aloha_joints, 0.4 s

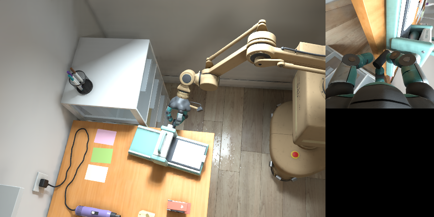R joints 2 78 145 54 78 -50, 729 153 32, 22 79 -57, 64 33 70, 32, tips 0 -27 119, 23 13 118, -23 13 118. Torso joints 99. Camera 491 649 1419, 20 -36 -91, -98 -15 -16
[0.028, 1.359, 2.526, 0.945, 1.367, -0.878, 0.24, 0.000, -0.027, 0.119, 0.023, 0.013, 0.118, -0.023, 0.013, 0.118, 0.099]

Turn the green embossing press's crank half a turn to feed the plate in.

[0.018, 1.363, 2.524, 0.951, 1.372, -0.826, 0.27, 0.000, -0.029, 0.120, 0.025, 0.015, 0.120, -0.025, 0.015, 0.120, 0.099]
